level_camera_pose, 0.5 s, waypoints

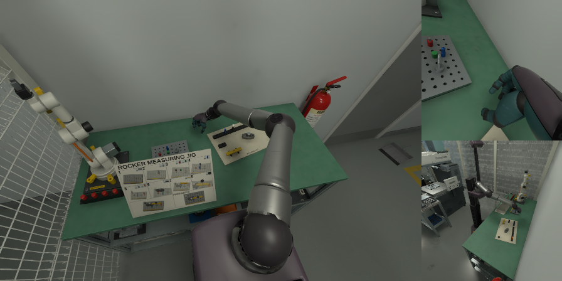R -71 804 689, -11 98 -14, -81 -1 59, 19, tips 14 23 124, 15 70 125, 6 44 74, -10 40 66, -21 39 60. Base. Head -11 53. Camera 927, 0 80 60, 100 0 0
R482701422489598486419499559019t500500500i500500500m500500500r500500500l500500500 B500500500 E500500

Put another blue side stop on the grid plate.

R519705436496600496430500571019m500500499l499500500
